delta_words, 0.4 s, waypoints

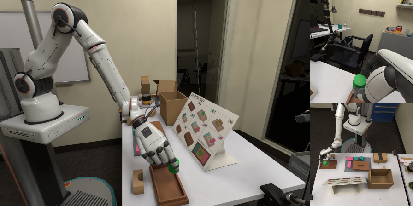R 56 432 497, 49 87 -2, 25 -16 -95, 21, tips 21 37 176, 21 97 178, 9 63 89, -14 60 80, -31 60 72. Camera 1295, -1 34 94, 100 4 0

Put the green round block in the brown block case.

R left 31 down 32 away 1 cw 2 close 15t501518496i502482496m500499501r500500500l501500500
